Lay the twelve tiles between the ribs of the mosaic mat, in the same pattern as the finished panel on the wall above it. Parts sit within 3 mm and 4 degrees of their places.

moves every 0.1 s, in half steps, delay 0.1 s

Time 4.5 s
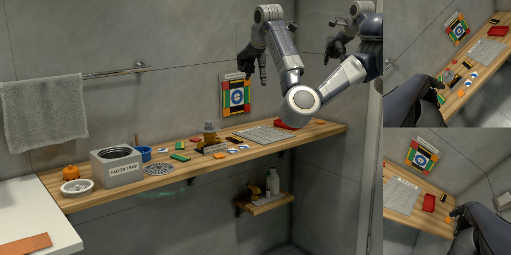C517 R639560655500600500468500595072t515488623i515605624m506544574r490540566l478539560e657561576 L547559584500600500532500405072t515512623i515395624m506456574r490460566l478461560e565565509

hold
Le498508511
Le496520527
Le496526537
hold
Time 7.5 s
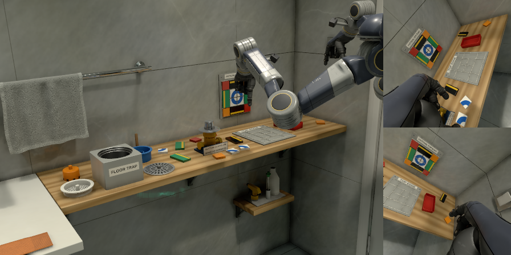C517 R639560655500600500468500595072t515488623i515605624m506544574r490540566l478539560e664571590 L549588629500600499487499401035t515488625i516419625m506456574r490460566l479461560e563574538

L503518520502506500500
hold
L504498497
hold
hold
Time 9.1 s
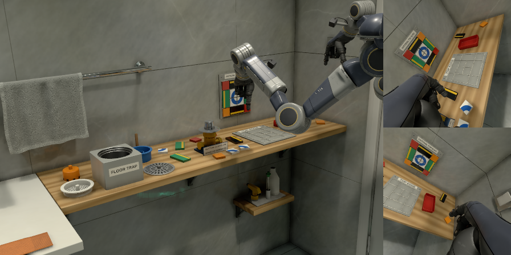C517 R639560655500600500468500595072t515488623i515605624m506544574r490540566l478539560e664572590 L549592633501600500483500402040t515491625i515415625m506456574r490460566l478461560e575587557

hold
B503502502
B510507506
B519515511
B528523516
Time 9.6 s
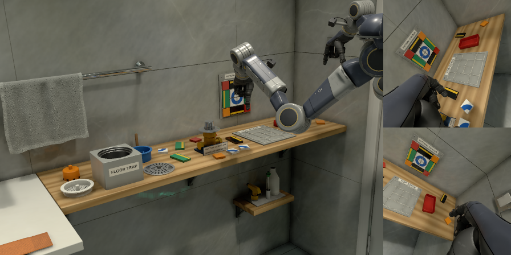C517 R637559655500600500467500594072t515488623i515605624m506544574r490540566l478539560e661571591 L548591633500600501483500401040t515491625i515415625m506456574r490460566l478461560e573587558

B536529521
B543534525
B547538528
B549540529
B550540530
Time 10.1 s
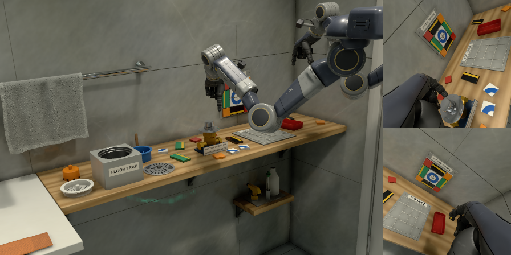C517 R604560665500600500460500591072t515488623i515605624m506544574r490540566l478539560e635571603 L517592635500600500491500400040t515491625i515415625m506456574r490460566l478461560e549587562

B549539529
B546537528
B541534525
B535528521
B528522516
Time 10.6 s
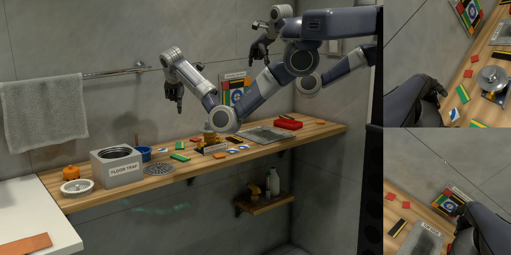C517 R562560672501600500450501587072t515488623i515605624m506544574r490540566l478539560e600571614 L478592634500600500502500400040t515491625i515415625m506456574r490460566l478461560e519587564

B519515511
B510507506
hold
hold
hold
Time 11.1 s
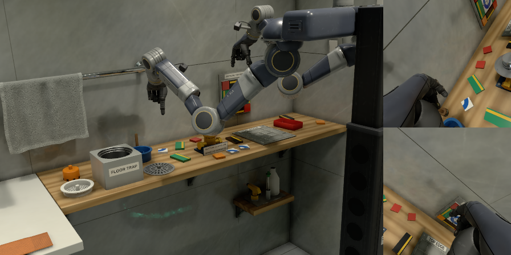C517 R548560674500600500447500585072t515488623i515605624m506544574r490540566l478539560e587572617 L466592632500600500506500400040t515491625i515415625m506456574r490460566l478461560e509587564

hold
hold
hold
hold
hold
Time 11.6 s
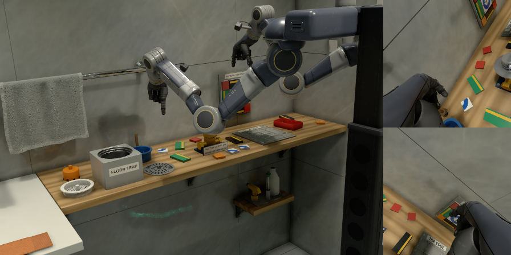C517 R548560674501600500447500585072t515488623i515605624m506544574r490540566l478539560e587571617 L466592632500600500506500400040t515491625i515415625m506456574r490460566l478461560e509587564

hold
R504504497500498500500t500501500i500497501 L502502502
R500526490500486500500t500509501i500486501e506514477 L498522512
R501554480500470500500t500511501i500484501e516530463 L494544523
R501584467500456500500t500515501i500486500 L491568534
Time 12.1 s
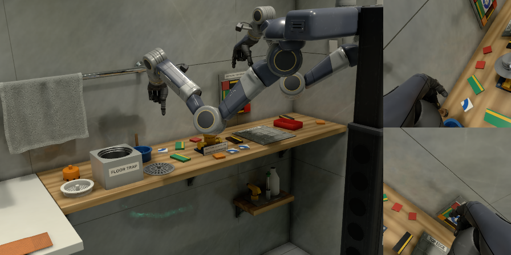C517 R548564672500600500441500580062t515493624i515596625m506544574r490540566l478539560e589575612 L465595634500600500506500400040t515491625i515415625m506456574r490460566l478461560e510588565

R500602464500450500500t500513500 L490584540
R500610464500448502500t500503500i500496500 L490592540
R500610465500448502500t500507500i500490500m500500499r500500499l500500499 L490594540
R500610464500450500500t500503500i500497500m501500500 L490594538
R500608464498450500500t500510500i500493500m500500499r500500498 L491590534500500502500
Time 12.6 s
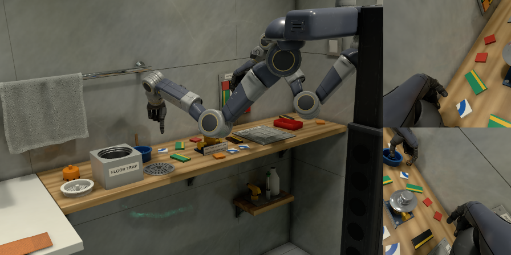C517 R547589664500600501413500549045t515505624i515585625m506544574r490540566l478539560e602592608 L462617644501600500506500400040t515491625i515415625m506456574r490460566l478461560e514592569

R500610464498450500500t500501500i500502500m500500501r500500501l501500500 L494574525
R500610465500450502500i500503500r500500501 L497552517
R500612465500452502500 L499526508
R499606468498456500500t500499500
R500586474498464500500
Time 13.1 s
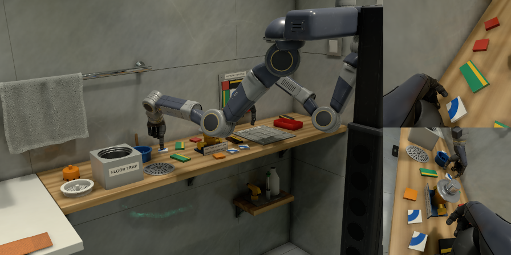C517 R546620654500600501400500504040t515509624i515584625m506544574r490540566l479539559e620605608 L460634650500600500506500400040t515491625i515415625m506456574r490460566l478461560e516592573

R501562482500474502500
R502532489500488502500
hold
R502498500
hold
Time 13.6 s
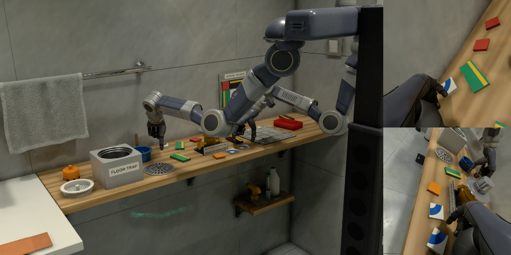C517 R546634650500600500401500484040t515509624i515584625m506544575r490540566l479539559e626608610 L460634650500600500506500400040t515491625i515415625m506456574r490460566l478461560e516593573

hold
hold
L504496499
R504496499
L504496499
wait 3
